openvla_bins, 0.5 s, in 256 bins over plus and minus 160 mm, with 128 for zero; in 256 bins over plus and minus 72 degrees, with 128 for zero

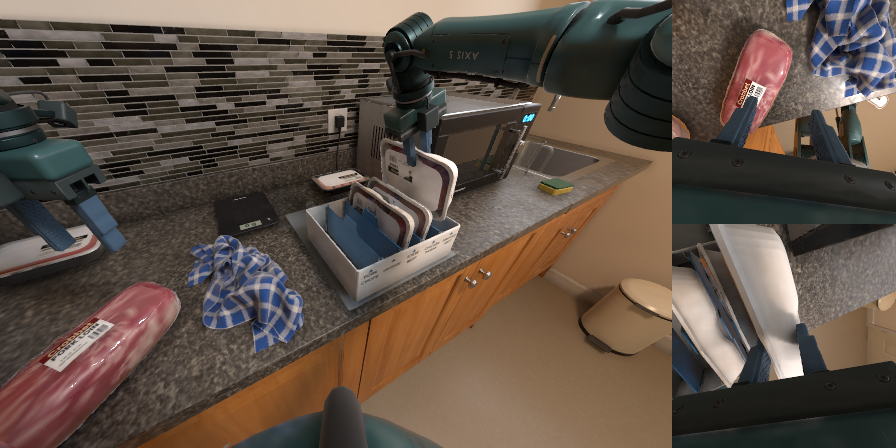R 184 -151 498, 34 62 71, 82 -56 10, 29. L -321 21 288, 0 80 60, 100 1 -2, 59. Base. Head 1 37. Camera 1324, 0 -80 -60

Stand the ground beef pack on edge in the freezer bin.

136 152 152 121 121 138 55 128 128 128 128 128 128 138 128 128 128 128 128
